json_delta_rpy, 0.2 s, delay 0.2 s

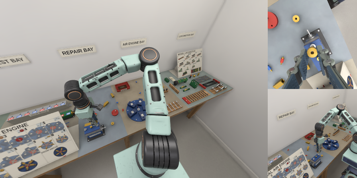R 328 236 167, 0 0 -100, -97 22 0, 22. Base. Camera -5 104 714, 65 -27 -71, -38 -92 0

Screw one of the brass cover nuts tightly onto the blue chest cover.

{"arm": {"position": {"x": 0.1, "y": 0.3, "z": -4.4}, "grip": 0.11}}
